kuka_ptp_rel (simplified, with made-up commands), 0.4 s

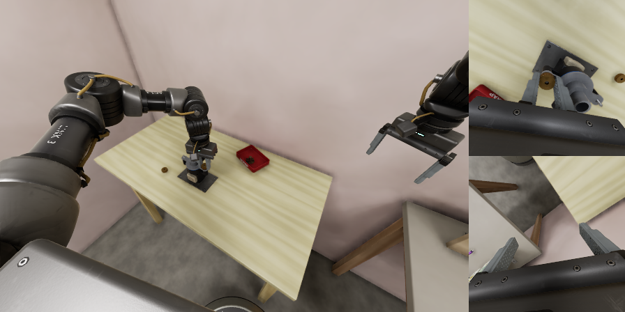R joints 131 26 -134 95 -63 34 -168, 558 -282 331, 0 0 -100, 64 77 0, 110. L joints 94 34 -110 87 -73 4 143, 565 294 122, 0 0 -100, 1 100 0, 26. Torso joints 796. Base. Camera 128 25 674, 68 21 -71, 30 -95 0

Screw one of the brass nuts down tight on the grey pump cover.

R: PTP_REL {A1 -0.19, A2 -0.01, A3 0.02, A4 0.06, A5 0.10, A6 -0.19, A7 0.12}
L: PTP_REL {A1 3.86, A2 -1.44, A3 -8.17, A4 1.05, A5 6.11, A6 3.11, A7 -49.11}
L: GRIP(18.1)
SET_torso({t1 1.7})
